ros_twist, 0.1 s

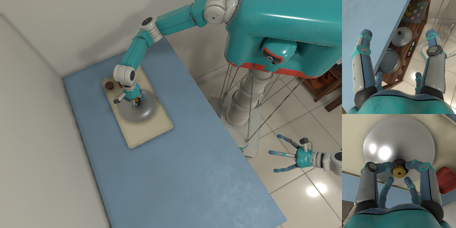R 327 -587 71, 0 0 -100, -94 -33 0, 39, tips 0 -26 123, 27 0 123, 0 26 123, -27 0 123. L 438 95 67, -14 -78 -61, -95 -7 31, 126, tips 0 73 123, 73 0 123, 0 -73 123, -73 0 123. Base. Camera 749 -242 965, -39 -16 -91, -25 97 -6

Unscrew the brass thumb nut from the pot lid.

right_twist: {linear: {x: -0.003, y: 0.002, z: -0.012}, angular: {x: 0.00, y: 0.00, z: 0.00}}
right_gripper: {position: 0.030}
right_thumb: {thumb_x: 0.000, thumb_y: 0.000, thumb_z: 0.000}
right_index: {index_x: 0.000, index_y: 0.000, index_z: 0.000}
right_middle: {middle_x: 0.000, middle_y: 0.000, middle_z: 0.000}
right_ring: {ring_x: 0.000, ring_y: 0.000, ring_z: 0.000}
left_twist: {linear: {x: 0.000, y: 0.000, z: 0.000}, angular: {x: 0.00, y: 0.00, z: 0.00}}
left_gripper: {position: 0.126}
left_thumb: {thumb_x: 0.000, thumb_y: 0.000, thumb_z: 0.000}
left_index: {index_x: 0.000, index_y: 0.000, index_z: 0.000}
left_middle: {middle_x: 0.000, middle_y: 0.000, middle_z: 0.000}
left_ring: {ring_x: 0.000, ring_y: 0.000, ring_z: 0.000}
cmd_vel: {linear: {x: 0.000, y: 0.000}, angular: {z: 0.00}}
